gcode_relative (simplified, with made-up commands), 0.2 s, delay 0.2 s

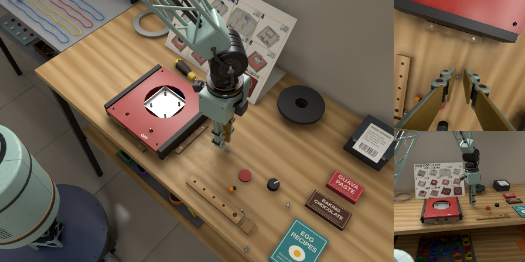R 10 -725 50, -3 -3 -100, 75 -66 0, 21. Base. Camera -534 -585 947, 54 -6 -84, -12 -99 0

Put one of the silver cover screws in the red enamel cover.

G91 G1 X-1.6 Y0.2 Z-12.9 A0.1 B0.0 C1.0 S20.5
